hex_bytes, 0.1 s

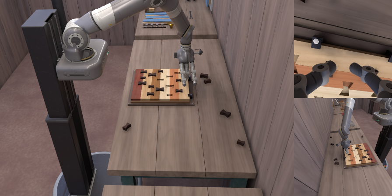R 181 992 1532, 0 100 -8, 12 -8 -99, 24, tips 0 -25 176, 30 124 157, 0 22 178, -30 125 157. Base. Camera 1077, -3 60 80, 100 4 0

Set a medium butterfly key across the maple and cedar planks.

9597E2804800804795D65800800800800800800800800800800800800800800800
